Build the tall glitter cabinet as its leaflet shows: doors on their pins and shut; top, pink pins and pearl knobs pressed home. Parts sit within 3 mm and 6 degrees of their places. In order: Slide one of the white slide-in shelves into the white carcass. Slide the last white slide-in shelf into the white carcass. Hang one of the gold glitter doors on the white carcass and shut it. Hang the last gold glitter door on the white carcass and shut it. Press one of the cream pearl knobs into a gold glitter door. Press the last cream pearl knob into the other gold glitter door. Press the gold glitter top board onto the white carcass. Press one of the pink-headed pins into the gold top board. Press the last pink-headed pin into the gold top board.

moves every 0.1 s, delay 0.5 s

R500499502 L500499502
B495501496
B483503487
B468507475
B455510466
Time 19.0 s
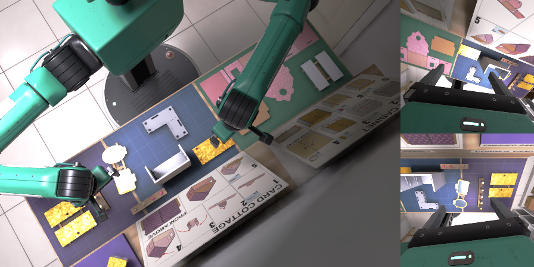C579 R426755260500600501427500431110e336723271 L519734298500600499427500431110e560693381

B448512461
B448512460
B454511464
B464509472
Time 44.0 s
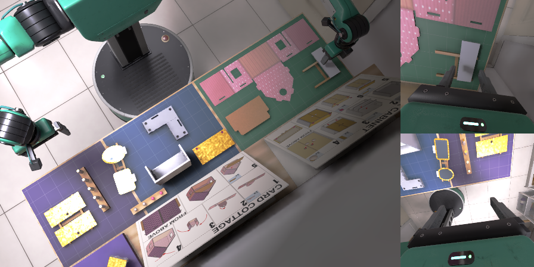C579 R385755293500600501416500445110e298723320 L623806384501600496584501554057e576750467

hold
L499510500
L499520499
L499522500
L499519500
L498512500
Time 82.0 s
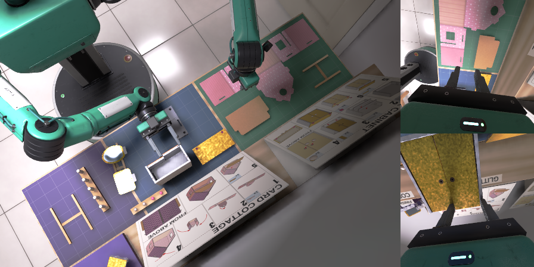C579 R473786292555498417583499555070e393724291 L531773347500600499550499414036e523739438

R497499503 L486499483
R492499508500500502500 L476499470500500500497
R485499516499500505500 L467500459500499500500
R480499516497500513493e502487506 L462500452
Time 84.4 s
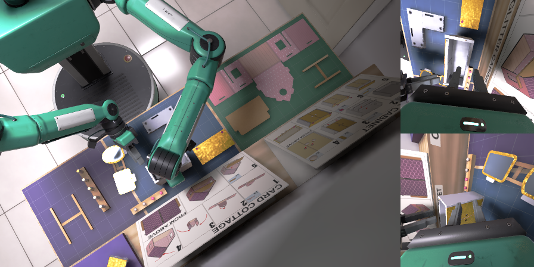C579 R445795283542564436438572532028e369690285 L474777273500600499553499415030e503738361

R498508470499471524500e484514487
R503509463500472522500e490522487
R511510454501473520500e498526489
R514511454501479515500
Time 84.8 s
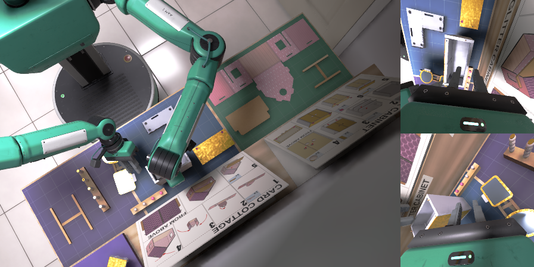C579 R441798275535578448409542500028e356696274 L474777273500600499553499415030e503738361

R515511463500486509500
R511509478500493504500
R505507491
R500504499
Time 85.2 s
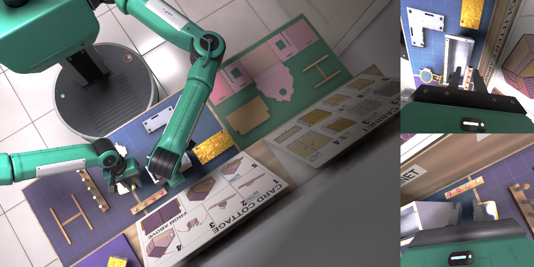C579 R442801263528587459407514466028e349703268 L474777273500600499554499416030e503738361

R499501501
R499500501
hold
hold
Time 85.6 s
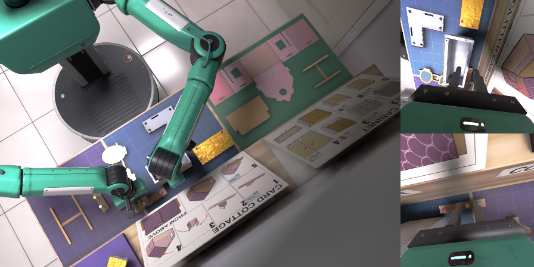C579 R448806247523591466416501446028e352712266 L474777273500600499554499416030e503739361

hold
hold
hold
R500498501
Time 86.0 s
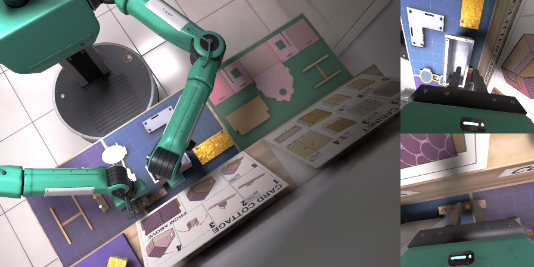C579 R448808247523591466416501446028e352713265 L474777273500600499554499416030e503739361

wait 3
R500510503 L500510501500501500500
R501520503 L500522501500502500500
R501519502 L500528501
R500510501 L499526501
R499503501 L499518501
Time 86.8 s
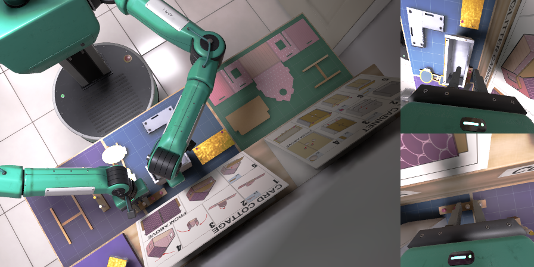C579 R448808247523591466416501446028e353713266 L474777273500600499554499416030e503739361

L499510501
L499503501
hold
R499499501499500500472 L499499501499500500470
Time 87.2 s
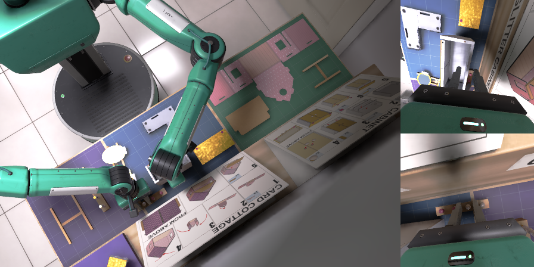C579 R449813248523591466416501446028e355716265 L475784273500600499552499415030e504742361

hold
L499499501500500500500
hold
hold
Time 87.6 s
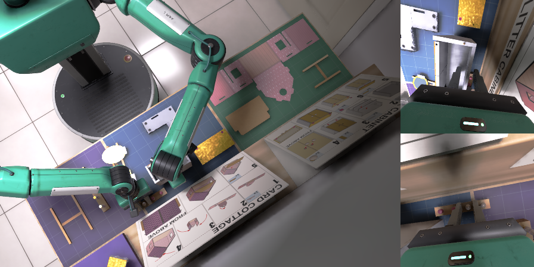C579 R449815248523591466416501446028e355717265 L475791273500600499552499415030e504745362

hold
R499488501
R497479504500500499500
R489477521501505497500e491480502
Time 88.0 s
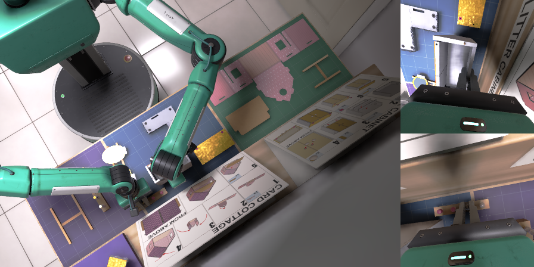C579 R449815248523591465416500446011e355717265 L475791273500600499552499415006e504745362

R481484539501511494500
R480488548501519489500
R484492547502527485500
R492495540503530482500
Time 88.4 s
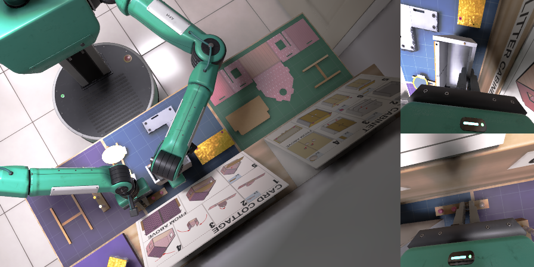C579 R449812248523591465416501446010e355716265 L475791273500600499552499415006e504745362

R498497532504531480500
R502497526504531479500
R503497522504530479500
R505498520505529478500
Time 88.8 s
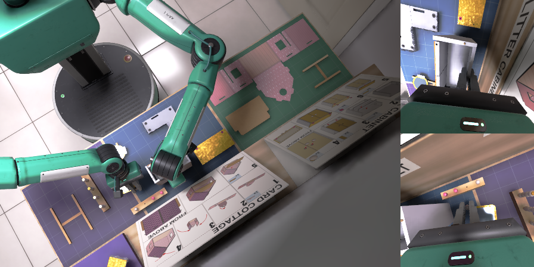C579 R441806264526589462407512465010e350707267 L474791273500600499552499415006e504745362

R507498518505529477500
R508498516505528476500e512523499
R509499515506528475500e513525500
R509499514507527474500
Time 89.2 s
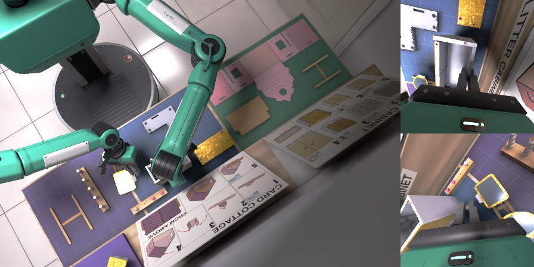C579 R441804277531583453409539509010e352709266 L475791273500600499552499415006e504745362

R510499513507526474500
R511500512507525474500
R512500511507524473500
R512499511507523472500
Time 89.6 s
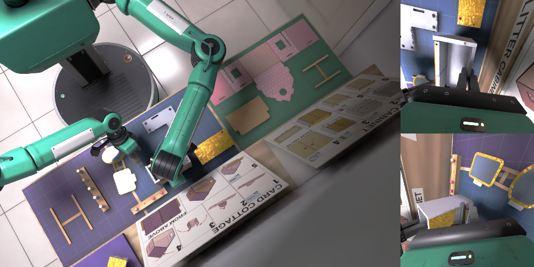C579 R444804283535577446433561543010e356718266 L475791273500600499552499415006e504745362

R512499510508523472500
R513500509508522472500e512530507
R514500509509521470500e515514509
R515499508509520470500e519498511
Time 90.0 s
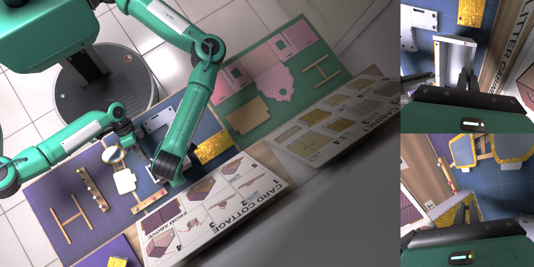C579 R449804289540568438487571569010e361730266 L475791273500600499552499415006e504745362

R515498508509519470500e523491514
R516499508509518469500e524489515
R516498506510517470500e522491515
R515498501508513476500e517491512
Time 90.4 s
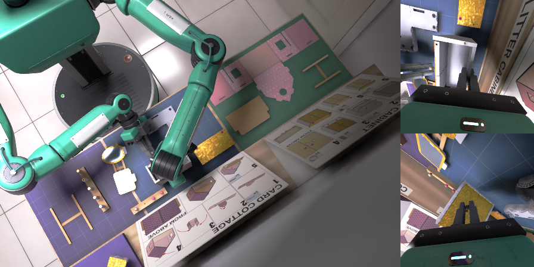C579 R455804293544559432538557573010e366744268 L475791273500600499552499415006e504745362

R513498496506509482500e511493508
R508499493503505490500e505493504
R504499494e503493502
Re502494502
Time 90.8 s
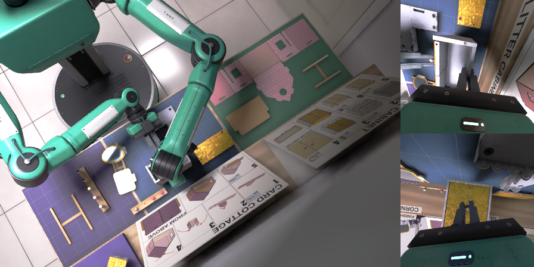C579 R461804296547549427572526564010e375742274 L475791273500600499552499415006e504745362

hold
R499500500 L499499501
hold
hold
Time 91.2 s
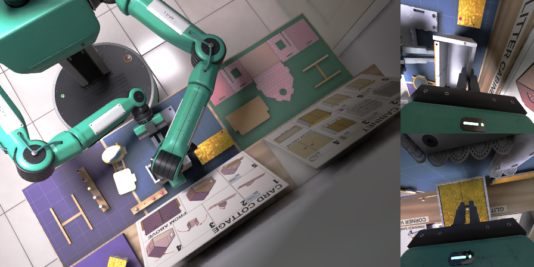C579 R467804294548543424585499553010e381738278 L475791273499600499552499415006e504745362

hold
hold
hold
hold
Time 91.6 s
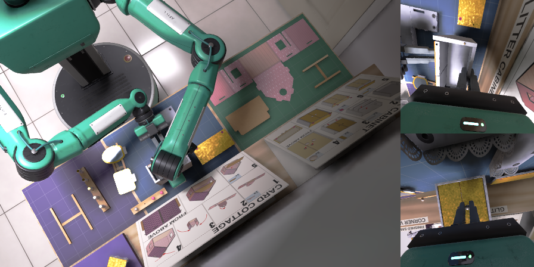C579 R468804294548543424585500553010e381736278 L475791273500600499552499415006e504745362

R498499500
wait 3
R499499499501499499500
R500499497
R501499496
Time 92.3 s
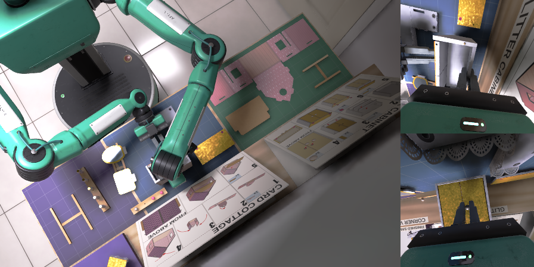C579 R468804294548543424585500553010e381736278 L475791273500600499552499415006e504745362

R501499497
R502499496
R502499495
R503499494 L497499503
R503499494 L495499505
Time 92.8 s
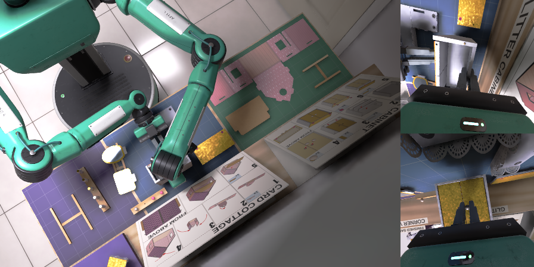C579 R468804293549544425584499554010e380736278 L475791273500600499552499415006e504745362

R502499495 L495499506
hold
R501500495500500500500
hold
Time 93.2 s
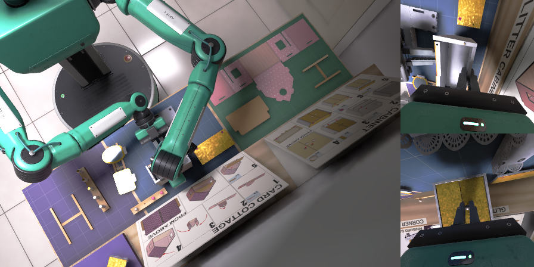C579 R469804291549544425584499554010e380736277 L475791273500600498552499415006e504745362

hold
R499500498 L498501501
R497500501 L499501499
R497500502 L500500498
R498499502500500500510
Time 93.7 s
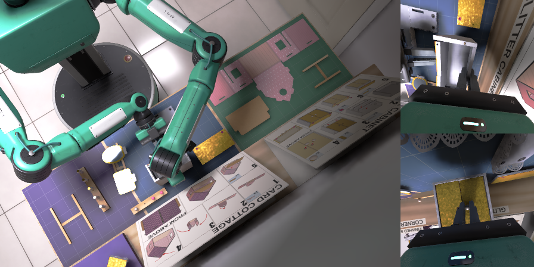C579 R469804291549544425584499555010e380736277 L474790273501600496552496415006e505745363

R498499501500500500505
hold
hold
R499499501
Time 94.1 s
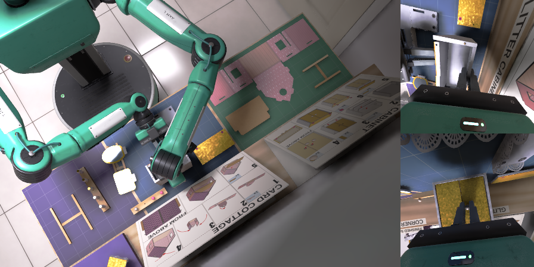C579 R469804291549544425584499554010e380737277 L475791273500600499552499415006e504745362

hold
R498498503
R490494512500499502500
R482490521498497505500e502489502
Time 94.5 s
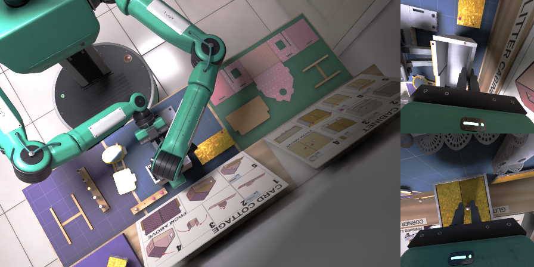C579 R469804291549544425584499554015e380737277 L475791273500600499552499415006e504745362

R479489515494492515500e498475500
R479490502491486526500e493465499
R480493492490483531500e488463497
R482495489490481531500e487461499
